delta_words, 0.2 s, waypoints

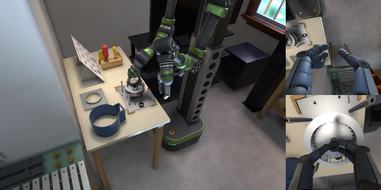R -58 948 1046, 1 100 0, 95 -1 32, 19, tips 0 -19 145, 12 18 146, -12 17 146. L 110 658 664, 0 100 0, 18 0 -98, 25, tips 0 22 146, 12 -20 147, -12 -20 147. Base. Camera 1867, 0 71 70, 100 -1 0

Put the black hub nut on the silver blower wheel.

R right 0 cw 21 close 15t500512496i500491497m500490497 L right 0 open 1t500501500i500500500m500499500 B500500500
